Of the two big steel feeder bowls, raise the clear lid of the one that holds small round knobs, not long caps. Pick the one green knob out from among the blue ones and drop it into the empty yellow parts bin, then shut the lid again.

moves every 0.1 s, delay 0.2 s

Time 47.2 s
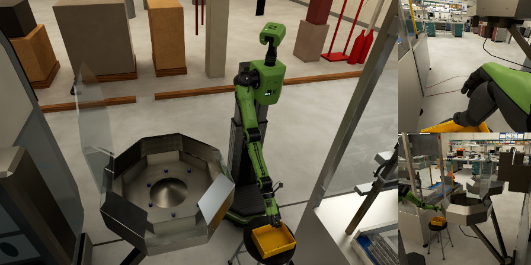C538 R611811451545585472470485406041t515519625i521574625m504574625r488574621e580735547

R497492497499501499500
R494487496499502499500t500496500
R491482497499502499500
R489473497499503499500
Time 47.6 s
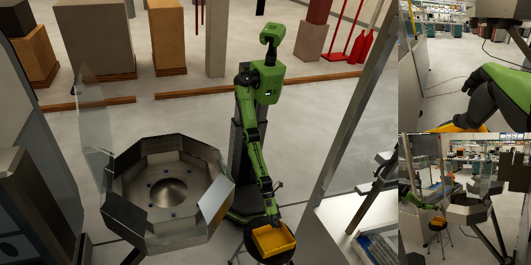C538 R610808450546584471469485406050t515514624i521579625m504580625r488580621e579737549

R486467499498503498500
R484460501498504498500
R482456503498504498500
R481451503498504499500
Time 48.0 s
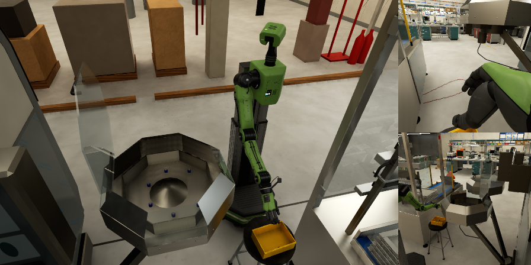C538 R605797449546583467465483408051t515514624i521580625m504580625r488580621e576742556

R479449502498504499500
R479449501498505498500
R479449502498505498500
R479449504498505499500
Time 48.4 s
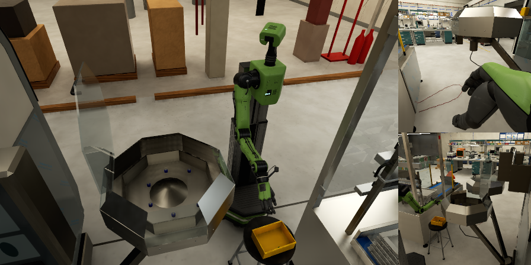C538 R596776450545581462458482411051t515514624i521580625m504580625r488580621e569746562

R478450505499505500500
R477451505499506500500
R477450505498506500500
R476451506498507500500
